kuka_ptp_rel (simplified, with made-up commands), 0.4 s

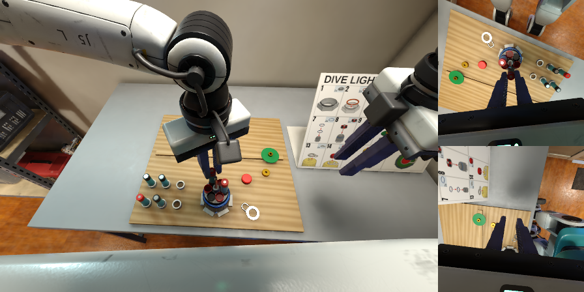R joints 97 70 -75 135 -73 103 -16, 301 -264 1025, 0 0 -100, -99 11 0, 25. L joints 110 15 -99 116 -74 78 -58, 320 7 976, 0 -1 -100, -43 90 -1, 17. Torso joints 365. Base. Head -2 55. Camera 142 -3 1323, 57 -2 -82, -4 -100 0

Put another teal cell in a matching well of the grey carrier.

R: PTP_REL {A1 -0.19, A2 0.08, A3 -0.13, A4 0.12, A5 -0.25, A6 -0.19, A7 -0.03}
L: PTP_REL {A1 -0.65, A2 -0.49, A3 -2.06, A4 0.30, A5 -1.55, A6 -1.94, A7 0.42}
L: GRIP(10.9)
SET_torso({t1 1.5})
